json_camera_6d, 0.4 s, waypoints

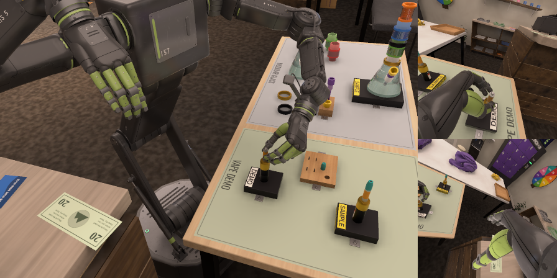R -163 -81 610, 7 77 63, 72 40 -57, 96, tips 15 -12 123, 21 106 124, 4 106 125, -13 107 122, -28 104 102. L 164 40 906, -70 61 39, -11 -62 78, 20, tips 15 -29 124, 24 -64 125, 6 -65 125, -10 -40 66, -22 -39 60. Base. Camera 738, -7 -78 -63
{"right": {"position": [-0.163, -0.081, 0.610], "rotation": [0.695, -0.489, 0.528, 0.716, 0.404, -0.569], "gripper": 0.096, "thumb": [0.015, -0.012, 0.123], "index": [0.021, 0.106, 0.124], "middle": [0.004, 0.106, 0.125], "ring": [-0.013, 0.107, 0.122], "little": [-0.028, 0.104, 0.102]}, "left": {"position": [0.164, 0.040, 0.906], "rotation": [-0.710, -0.500, -0.495, -0.107, -0.619, 0.778], "gripper": 0.020, "thumb": [0.015, -0.029, 0.124], "index": [0.024, -0.064, 0.125], "middle": [0.006, -0.065, 0.125], "ring": [-0.010, -0.040, 0.066], "little": [-0.022, -0.039, 0.060]}, "base": [0.000, 0.000, 0.000]}

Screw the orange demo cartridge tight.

{"right": {"position": [-0.163, -0.081, 0.610], "rotation": [0.695, -0.488, 0.528, 0.716, 0.403, -0.570], "gripper": 0.096, "thumb": [0.015, -0.012, 0.123], "index": [0.021, 0.106, 0.124], "middle": [0.004, 0.106, 0.125], "ring": [-0.013, 0.107, 0.122], "little": [-0.028, 0.104, 0.102]}, "left": {"position": [0.164, 0.040, 0.905], "rotation": [-0.711, -0.501, -0.493, -0.103, -0.619, 0.779], "gripper": 0.012, "thumb": [0.015, -0.032, 0.124], "index": [0.024, -0.058, 0.125], "middle": [0.006, -0.061, 0.125], "ring": [-0.010, -0.040, 0.066], "little": [-0.021, -0.039, 0.059]}, "base": [0.000, 0.000, 0.001]}
